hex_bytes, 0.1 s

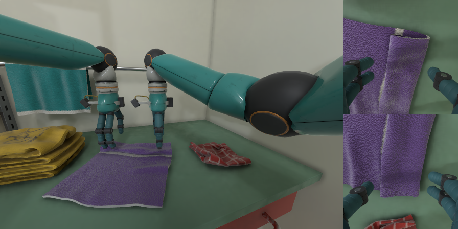R -43 168 364, 0 100 -2, -12 2 99, 80, tips 0 -49 145, 12 48 147, -12 48 147. L -191 167 366, 1 100 5, -4 -5 100, 79, tips 0 49 145, 12 -47 147, -12 -48 147. Base. Head -14 14. Camera 1087, 0 24 97, 100 0 0

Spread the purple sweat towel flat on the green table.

7FF80F7D17D981B80B5D78008008008008008008008008008028077D48008008005DD800800800800800800800800800800800800800800
